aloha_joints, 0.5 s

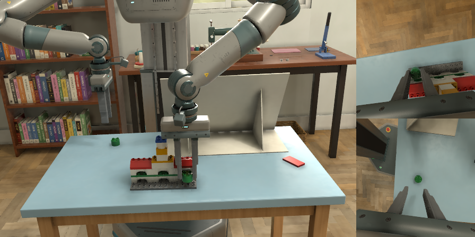R joints 67 35 -117 135 -134 78 12, 317 -147 108, 0 0 -100, 99 14 0, 46. L joints 73 30 -114 86 75 -58 -108, 595 188 49, 0 0 -100, 15 -99 0, 30. Torso joints 844. Base. Camera 1476 336 557, -92 -17 -36, -17 98 -5
[1.280, 0.518, -1.983, 1.499, 1.315, -1.007, -1.882, 0.24, 1.161, 0.609, -2.046, 2.363, -2.333, 1.366, 0.210, 0.36, 0.844, 0.000, 0.000, 0.000]

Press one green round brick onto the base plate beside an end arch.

[1.279, 0.534, -2.007, 1.511, 1.304, -0.984, -1.883, 0.00, 1.160, 0.609, -2.046, 2.360, -2.334, 1.365, 0.209, 0.36, 0.845, 0.000, 0.000, 0.000]
